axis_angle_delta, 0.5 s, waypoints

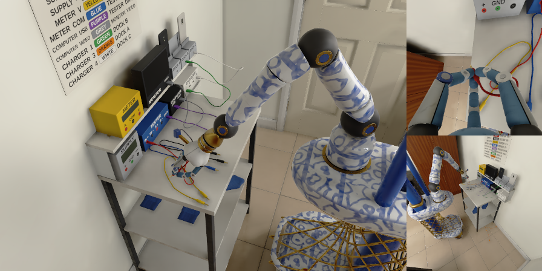R 577 280 923, 60 26 -76, -31 -80 -51, 4, tips 0 -8 145, 10 5 145, -10 5 145. Base. Camera 180 912 1749, 31 -67 -67, -92 -38 -4

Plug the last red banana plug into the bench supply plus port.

position: 11.3 0.4 -3.4; rotation: 0.51 -0.29 -0.81 42.4; gripper: 0.0; thumb: 0.0 1.3 -0.7; index: -1.9 -0.8 -1.2; middle: 1.9 -0.9 -1.2
base: 0.0 0.0 0.0
